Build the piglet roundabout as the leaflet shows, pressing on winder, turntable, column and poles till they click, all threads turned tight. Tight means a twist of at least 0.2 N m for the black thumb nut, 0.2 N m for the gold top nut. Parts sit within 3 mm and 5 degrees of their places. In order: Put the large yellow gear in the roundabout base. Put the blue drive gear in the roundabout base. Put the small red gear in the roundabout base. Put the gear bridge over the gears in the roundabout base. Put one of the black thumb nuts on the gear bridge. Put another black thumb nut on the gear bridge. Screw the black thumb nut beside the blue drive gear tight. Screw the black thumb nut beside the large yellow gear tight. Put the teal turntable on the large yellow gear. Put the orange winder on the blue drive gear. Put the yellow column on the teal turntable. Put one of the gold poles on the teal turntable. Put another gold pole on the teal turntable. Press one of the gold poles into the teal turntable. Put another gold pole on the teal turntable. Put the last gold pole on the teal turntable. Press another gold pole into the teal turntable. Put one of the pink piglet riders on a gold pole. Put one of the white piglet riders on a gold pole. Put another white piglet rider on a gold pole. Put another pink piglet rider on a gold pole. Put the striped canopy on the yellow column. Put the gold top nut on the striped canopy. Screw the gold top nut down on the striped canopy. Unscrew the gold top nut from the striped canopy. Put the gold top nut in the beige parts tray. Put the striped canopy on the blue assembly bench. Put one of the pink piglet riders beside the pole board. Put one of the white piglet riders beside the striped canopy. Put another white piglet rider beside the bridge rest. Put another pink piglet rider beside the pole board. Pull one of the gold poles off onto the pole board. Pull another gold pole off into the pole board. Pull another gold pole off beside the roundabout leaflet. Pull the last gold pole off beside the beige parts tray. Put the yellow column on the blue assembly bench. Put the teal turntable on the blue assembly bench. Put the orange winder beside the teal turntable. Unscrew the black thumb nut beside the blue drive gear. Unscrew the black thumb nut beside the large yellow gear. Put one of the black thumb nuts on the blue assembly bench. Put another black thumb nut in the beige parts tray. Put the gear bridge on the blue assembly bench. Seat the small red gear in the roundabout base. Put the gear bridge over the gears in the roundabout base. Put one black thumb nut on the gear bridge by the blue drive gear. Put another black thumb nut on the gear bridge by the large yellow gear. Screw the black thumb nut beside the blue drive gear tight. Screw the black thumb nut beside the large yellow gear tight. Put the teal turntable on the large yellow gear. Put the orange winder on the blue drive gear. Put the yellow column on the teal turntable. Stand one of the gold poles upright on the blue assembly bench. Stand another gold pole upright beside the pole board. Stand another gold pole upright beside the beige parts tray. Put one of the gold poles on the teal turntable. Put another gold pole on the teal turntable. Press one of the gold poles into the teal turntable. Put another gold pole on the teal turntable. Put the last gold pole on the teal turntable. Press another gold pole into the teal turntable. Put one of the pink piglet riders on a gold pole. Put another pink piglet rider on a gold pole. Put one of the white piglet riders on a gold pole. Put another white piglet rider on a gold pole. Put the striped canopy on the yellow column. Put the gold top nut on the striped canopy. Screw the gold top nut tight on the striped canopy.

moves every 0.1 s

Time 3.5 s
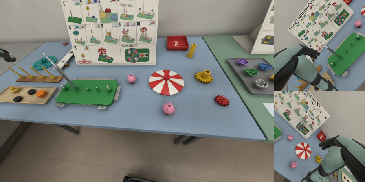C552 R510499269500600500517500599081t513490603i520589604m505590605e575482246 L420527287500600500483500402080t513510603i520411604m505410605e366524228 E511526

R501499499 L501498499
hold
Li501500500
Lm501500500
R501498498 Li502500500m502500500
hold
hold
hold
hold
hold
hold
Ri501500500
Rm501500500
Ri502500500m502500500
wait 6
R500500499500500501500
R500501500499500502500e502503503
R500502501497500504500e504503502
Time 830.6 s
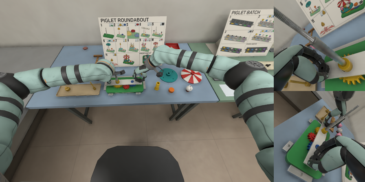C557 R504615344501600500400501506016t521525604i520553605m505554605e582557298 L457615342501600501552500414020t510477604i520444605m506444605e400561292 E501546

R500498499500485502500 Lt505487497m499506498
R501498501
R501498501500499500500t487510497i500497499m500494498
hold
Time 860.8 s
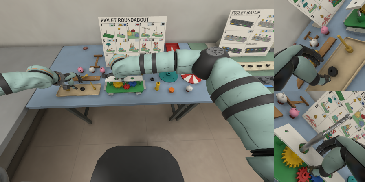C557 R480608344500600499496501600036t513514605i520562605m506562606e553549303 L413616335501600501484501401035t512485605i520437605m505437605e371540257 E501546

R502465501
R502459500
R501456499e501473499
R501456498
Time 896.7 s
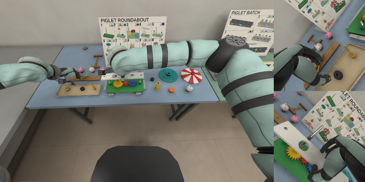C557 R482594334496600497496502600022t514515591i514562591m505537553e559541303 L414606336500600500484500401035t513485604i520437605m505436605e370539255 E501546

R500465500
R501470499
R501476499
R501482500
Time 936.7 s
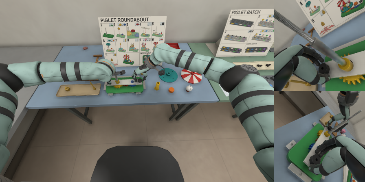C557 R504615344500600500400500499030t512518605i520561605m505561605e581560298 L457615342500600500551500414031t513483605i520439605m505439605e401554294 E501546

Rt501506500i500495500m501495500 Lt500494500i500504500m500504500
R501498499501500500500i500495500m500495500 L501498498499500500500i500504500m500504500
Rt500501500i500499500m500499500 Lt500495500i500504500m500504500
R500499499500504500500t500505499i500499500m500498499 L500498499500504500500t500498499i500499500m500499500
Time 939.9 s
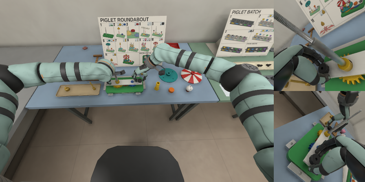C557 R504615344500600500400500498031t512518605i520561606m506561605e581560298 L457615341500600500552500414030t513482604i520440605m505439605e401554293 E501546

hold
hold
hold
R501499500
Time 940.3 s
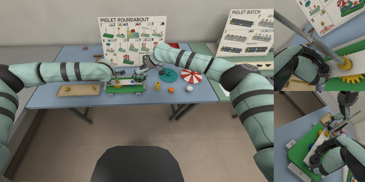C557 R504615344500600500400500498031t512518605i520561606m506561605e581560298 L457615341500600499552500414031t512482604i520439605m505439605e401554294 E501546

hold
hold
R500498498t500503500i500498500m500498500 L500498499i500501500m500501500
R499498497t500507500i500494500m500494500 Lt500496500i500505500m500505500
Ri500494500
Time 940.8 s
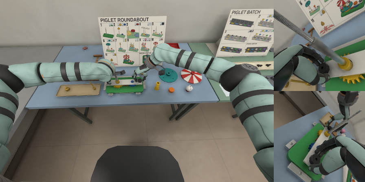C557 R504615344500600500400500498027t512520605i520559606m506559606e581560298 L457615342500600499551500414029t512481604i520440605m505440605e401554294 E501546

R500499498500504500500t500504499i500498499m500498499 L500499499500504500500t500496500i500505500m500505500
R501499499500523499500t501507498i500497499m499498499 L500499499500523499500t500496500i500504500m500502500
R501499499500543499500t502512496i499496498m499495497 L500498499500543499500t500499500i500502500
R500498498501548500500t502513496i499493498m499493497 L499498498501549500500t500494499i499503499m500503499
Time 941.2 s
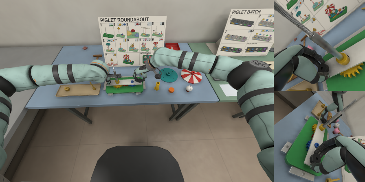C557 R504615344502600500405502532021t512524604i520557605m505557605e585554297 L457615342500600499520499402022t513478604i520444606m505443606e394555288 E501546

R499498497500546501500m500494498e501486501 L499498498501547500500t500489497i499506498m500506498
R499498498500546501500e496504501 L500499499500547500500t500488497i499507498
R500497499500548500500 L500499499499549500500t500488497i499509498m500508498
R500497499501550500500 L500498498499549499500
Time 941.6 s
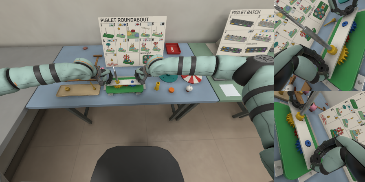C557 R504615343501600499450501586020t511524604i520556605m505557605e584552298 L457615341498600499449498414020t513477604i520444605m505444605e386552282 E501546

R500498499501549500500 L499498499500548499500
R500497499501543499500 L500498500501543498500m500507497e504511503
R500497499501525499500 L501498500500525498500
L501498499500508499500
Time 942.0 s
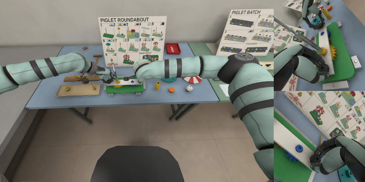C557 R504615343500600500506500600020t512524604i520556605m505556605e574552301 L457615342500600500411500455020t513477604i520444606m505445605e387553282 E501546

R501497499500502499500 Lt500489497i499506498m500505498
L501498498500500500500t500491498m500504499
hold
Li500505499
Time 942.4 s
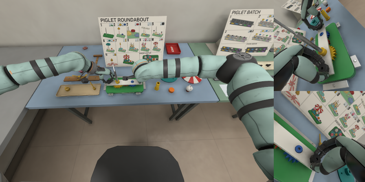C557 R504615343500600500508500600020t512524604i520556605m505556605e573552301 L457615342500600500410500456020t513477604i520444605m505444605e386553282 E501546

hold
hold
L501497498
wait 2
R501497499500497500500t502509498i499495499m500496499 L501498498500497500500t500494499i499504499m500503499
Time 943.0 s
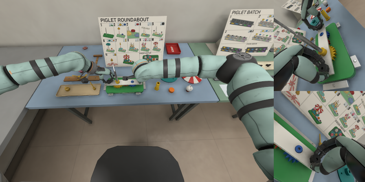C557 R504615343501600500507500600020t512524604i520556605m505556605e573552301 L457615341500600500410500455020t513477604i521444606m505444606e386553281 E501546

R501497499500491500500t501502500i500499500m500499500 L501498498500492500500t500498500i500501500m500501500
R501498499500476501500t500499500i500501500m500501500 L501498498500476501500t500501500i500499500m500499500
R501498498500461501500t499499500i500502500m500502500 L501499498500460501500t500501500i500498500m500499500
R501498498500453500500t499499500i500502500m500502500 L501499498500453500500t501502500i500498500m500498500
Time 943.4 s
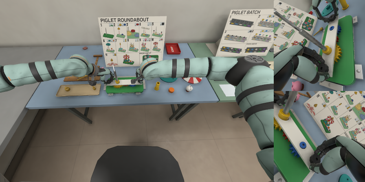C557 R504615344501600500464501593024t512522604i520558605m505558605e580553299 L457615341499600498438498422024t512478605i521443606m505441606e385550281 E501546

R501499498499450500500t499498500i500503500m500502500 L500498499501451500500t500503500i500497500
R501499499499451501500m500502500 L500498500502451500500t500504500i500496500m500498499
R501499500500452501500 L501498500501451500500m500497499
R501498500500451501500t500498500i500499500 L501498500501450501500
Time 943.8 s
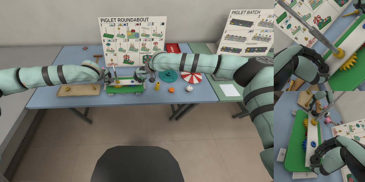C557 R505615344502600500410502544027t511520604i520560605m505560605e586552297 L457615342501600499508499400031t513482605i521439606m505439605e390554286 E501546

R500498500499450501500t501498500i499500500 L501498499500449502500m500499500
R499498499499460502500t501498500i500501500 L501498499501460501500m500501500
R499499497500480502500 L501497499501481502500
R500498497500494501500 Li499501500
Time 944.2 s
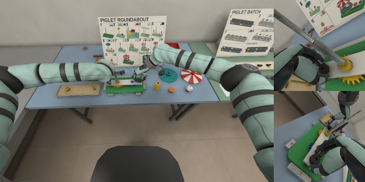C557 R504615343500600501400500498030t512518604i520561605m505560605e581560298 L457615341500600500551500414031t513482605i521438606m505439605e400555293 E501546

hold
R500499498
Rt501505500i500496500m500495500 L500499499500500500500t500494500i500507500m500505500
R500499500500501499500 L500500500
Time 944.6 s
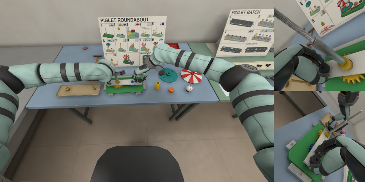C557 R504615344500600500400500498026t512520604i520559605m505558605e581560298 L457615342500600500551500414026t513480605i520442606m505441606e401555293 E501546

Ri500496500m500495500 L500500499m500505500
Rt500499500m500499500 Lt500498499i500502499m500501499
R500498498500510500500t500505499i499499500m500498499 L500499498500512500500t501495498i499504498m500502498
R501499499500528499500t500511497i499497499m500496498 L500499499499534500500t501490497i499506498m500504498
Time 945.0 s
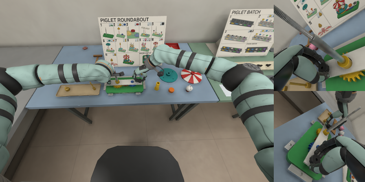C557 R504615343501600500401501511022t513521604i520556605m505556605e581559298 L457615341500600499538499408021t513477604i520444605m505443605e399556292 E501546

R501498499500539499500t501514496i499496498m500494497 L500499499499549500500t501488497i499508498m500506498
R500498498500542500500i499495499 L500499498500554500500m500505499
R500498498500542501500t502512497i499494499m500493498 L500498498500554499500t500489497e477489480
R500498498500541501500 L500499498500552499500m500506498
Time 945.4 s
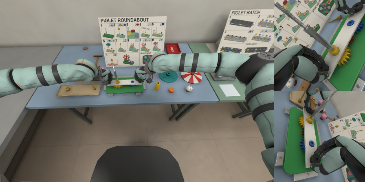C557 R504615344501600499427502568020t512524604i520556605m505556605e585549298 L457616341499600499460498408020t513476604i520444605m505443605e388554283 E501546

R500498498501540501500 L500499498500550499500i499508498
R500497498501539500500t503511497 L500498499500548499500
R500497499500539500500e479500507 L500498499500544499500
R500498499500540500500 L501498499501527498500
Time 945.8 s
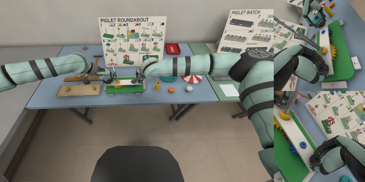C557 R504615344499600499478501597020t513523604i520556605m505556605e580549300 L457615341499600500412499453019t512476604i520445605m505443605e386551282 E501546

R500498498500539499500 L501498499501510499500
R500497498501525499500 L501498499500502500500
R500497498501509499500
hold
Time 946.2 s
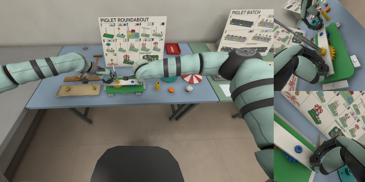C557 R504615343499600500508500600020t512524604i520556605m505556605e573548301 L457615342500600500410500456019t512477604i520445605m505444605e387552282 E501546

hold
R500498499500497499500t502509498i499496499m500495498 L501498498500497500500t501491498i499505499m500504499
R500498499500491500500t501503499i500499499m500498499 L500498498500492500500t500497500i500502500m500501500
R500498498499477500500t500499500i500501500m500501500 L500498498500477501500t500501500i500499500m500499500
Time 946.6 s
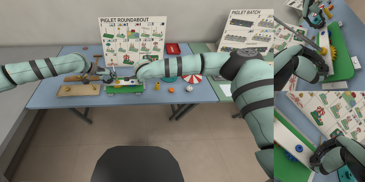C557 R504615344500600500497500600021t513523604i520556605m505556605e573549301 L457615341500600500415499447021t512477604i521444606m505443605e386551281 E501546

R501498498499462500500t500499500i500501500m500501500e525501494 L500499498500462501500i500499500m500499500
R501498498500454500500t500498500i500502500m500502500 L501499498500454500500t501502500i500498500m500499500
R501499498500451501500t500498500i500502500m500502500 L501498499501451500500t501503500i500498500m500498500
R501499499499452501500t500497500i500503500m500503500 L500498501502451500500i499498499m500498499
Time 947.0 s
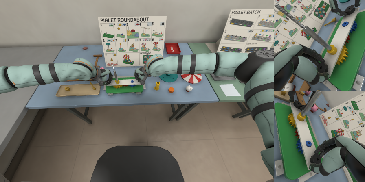C557 R504615343501600499433502574026t513521604i520559605m505560606e584548299 L457615341500600499469499405026t512479604i521442606m505440605e386550282 E501546

R501498500500454501500 L500498501501452500500
R501498501500454501500i500501500m500502499e499524498 L500498499501452501500i500499500
R501499501500451500500 L501497499501450501500t500501500i500498500m500501500
R501499498500455502500t500499500m501500500 L502497499501457501500t500501500m500500501
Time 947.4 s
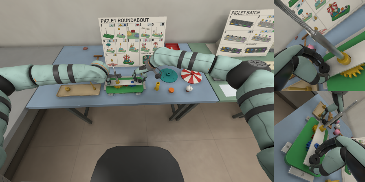C557 R504615344502600500401501512030t513519604i520561605m505562605e583556298 L457616342501600500540499408028t513481604i520440605m505440604e396554290 E501546

R500498498500475502500 L502498499500477502500t500502500
hold
hold
hold
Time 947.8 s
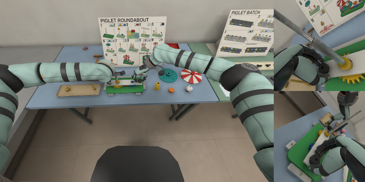C557 R504615344500600500400500499030t512519604i520560605m506561606e581559298 L457615342500600500551500414030t513482604i520439605m505439605e401554294 E501546

L500498499
hold
L500499500
hold
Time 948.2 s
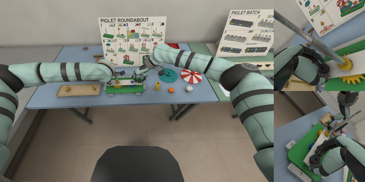C557 R504615344500600500400500499030t512519604i520560605m506561606e580559298 L457616342500600499551500414030t513482604i520439605m505439605e401554294 E501546

hold
Ri500499500m500498499 L500498499501500500500t500499500i500501500m501502500
Rt500504500i500496500m500494499 L500497499t500496500i500504500m501505500
Ri500496500m500495500 L500498498m500505500
R501499499500504500500i500496500m500496500 L501498498500503499500t500496500i500504500m500505500
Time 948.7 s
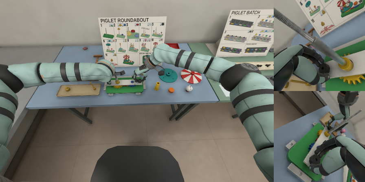C557 R504615344500600500400500499024t513521604i520558605m506557605e581559298 L457615342500600500551500414024t513480604i520442605m506443605e401554293 E501546

R501499499500523499500t500499500i500501500m500501500 L500499499500522499500t500497500i500504500
R501499499500543499500t500504499i500499499m500498499 L500499499500543500500t500497500i500499500m500500499e472499480
R500498497500548500500t501509498i499496499m499495498 L500498498500549500500t500498500i499500500m500502499
R500498496500546501500t501512497i499494499m499494498e502488501 L500498498500547500500t500493498i499502499m500504498
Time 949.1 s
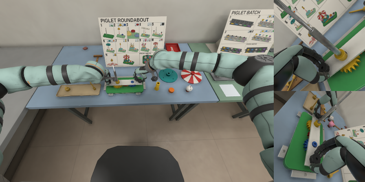C557 R504615344502600499413502549022t512522604i520557605m506557605e585550298 L457616342500600499502499400022t513478604i520442605m505443605e391553286 E501546

R500498498500546501500e498507501 L500498499500547499500t500489497i499507498m500508498
R500498499501548501500t503511498i500494499m500493498 L501499499500549499500
R500498499502549500500 L501498498500548499500i499507499m500508498
R500498499501547500500 L500498499500546499500
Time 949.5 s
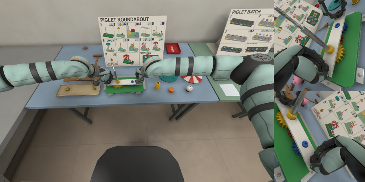C557 R504615343500600499467501594020t512523604i520556605m505556605e581551299 L457615341499600499435499424020t512476604i520443605m505444605e385549281 E501546

R500498499501542500500 L501498499500542499500t502490498e505512504
R500497499501526499500 L501497499500526499500
R500497499501510499500 L501498498500510499500
hold
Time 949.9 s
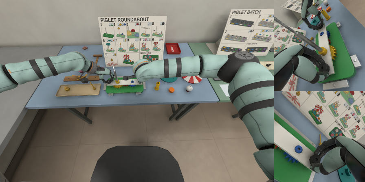C557 R504615343499600500507500600020t511523604i520555605m505555605e573551301 L457615341500600500410500456020t513477604i520444605m505445605e387552282 E501546

R501498498t503512496
R500498498500499500500t502509498i499496499m500496499 L501498498500499500500t501492498i500504499m500505498
R500498498500497500500t501503500i500499500m500499500 L501498498500497500500t500497499i500501499m500502499
R501498499500492500500t500499500i500501500m500501500 L501498498500491500500t500501500i500499500m500499500
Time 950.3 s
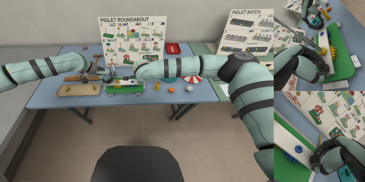C557 R504615343500600500505500600021t512523604i520556605m505556605e574551301 L457615342500600500411500455020t512477604i520444605m505444605e386552281 E501546

R501498499500477500500t500498500i500501500 L500498498500476501500t500501500i500498500m500499500
R501498498500462500500t500498500i500502500m500502500 L500498498500462501500t501502500i500498500m500498500
R501498498500454500500t500497500i500502500m500502500 L501498498500455500500t501503500i499498500m500498500
R501499499500451500500t500497500i500503500m500503500 L501498499501451500500t500504500i499497500m500497500
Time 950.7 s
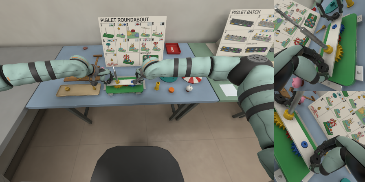C557 R504615343501600499456501590026t512520604i520558606m505559606e582552299 L457615341500600498444499417026t513479604i520441605m505441606e385549281 E501546

R501499500500451501500m500502499 L501498500502451500500t500503500m500498499
R501498500500453501500 L501498500502452500500i500499500
R501498501500454501500 L501498500501452500500
R501498501499451501500t501499500 L501497500501450501500
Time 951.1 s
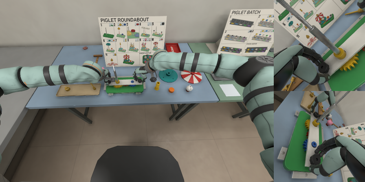C557 R504615344502600500408502538030t512518604i520560605m505561605e585553298 L457615341502600499514499401030t513482604i519439605m505439605e393554288 E501546

R500498499499456502500 L501497500501456502500
R499498498500476502500m500500501 L501497500501476502500
R499498498500493501500
L500498498
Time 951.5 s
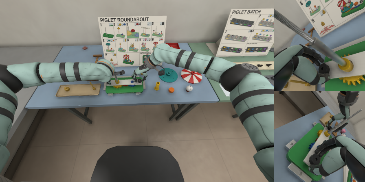C557 R504615343500600500400500498031t512518604i520560605m505561605e580559298 L457615341500600500552500414030t513482604i520439605m505439605e401554293 E501546

Ri500501500
hold
Rt500501500i500498500m500498500 Lt500499500i500502500m500501500
R501498499t500505500i500494500m500494500 Lt500495500i500505500m500505500
